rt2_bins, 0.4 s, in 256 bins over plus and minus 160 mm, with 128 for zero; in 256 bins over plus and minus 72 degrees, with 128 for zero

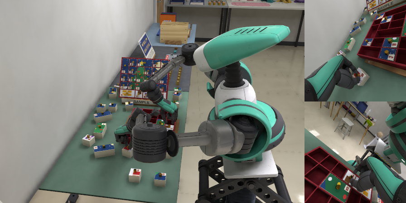R 316 -217 72, 1 -2 -100, -100 -7 -1, 7, tips 15 32 124, 15 65 125, 6 43 72, -10 41 65, -22 39 59. L 478 -22 52, 0 1 -100, -80 60 0, 2, tips 15 -34 124, 16 -58 125, 6 -44 69, -10 -41 61, -22 -40 55. Base. Camera 214 1015 826, 13 -88 -46, -99 -15 0

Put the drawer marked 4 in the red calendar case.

0 159 111 148 128 129 92 245 128 128 128 128 128 128 128 128 128 128 128 127 128 128 127 126 125 164 128 128 126 255 128 128 128 128 128 128 128 128 128 128 128 128 128 128 128 128 128 128
